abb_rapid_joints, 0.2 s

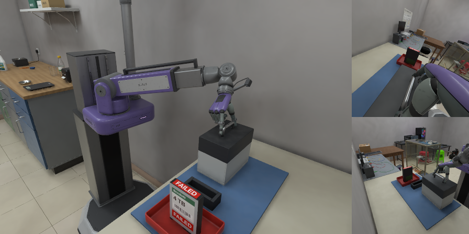R joints -31 101 99 -42 -98 114, 636 192 1045, 35 4 -93, 11 -99 0, 57, tips 15 -5 122, 15 101 119, 7 33 70, -8 29 65, -17 31 56. Torso joints 617. Camera 1049 -438 1431, -68 60 -42, 66 75 1
MoveAbsJ [-30.8,101.1,98.6,-42.0,-97.5,114.5], vmax, fine, tool0;
g_MoveTo 56.7;
Set_thumb [15.2,-4.8,122.4];
Set_index [15.2,101.2,119.2];
Set_middle [6.7,32.6,69.7];
Set_ring [-8.0,28.6,64.6];
Set_little [-17.3,30.8,56.3];
Set_torso [617.4];

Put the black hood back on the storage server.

MoveAbsJ [-30.8,101.5,98.7,-41.9,-97.8,114.3], vmax, fine, tool0;
g_MoveTo 58.3;
Set_thumb [15.3,-6.7,122.4];
Set_index [15.2,102.7,118.7];
Set_middle [6.7,32.3,69.8];
Set_ring [-8.3,28.7,63.9];
Set_little [-16.9,30.8,56.5];
